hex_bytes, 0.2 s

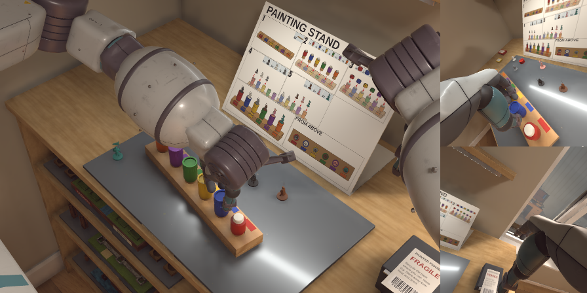R 325 596 623, 9 99 9, 82 -12 56, 119, tips 21 -14 152, 30 130 154, 6 130 155. L 6 893 778, 0 100 0, 37 0 -93, 37, tips 22 -29 153, 34 -87 155, 9 -87 155. Camera 997, 0 70 72, 100 0 0

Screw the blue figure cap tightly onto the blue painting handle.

8007FF8008008008000008008008008008008008008008007FF800800800800800B2580080080080080C8008008147FF
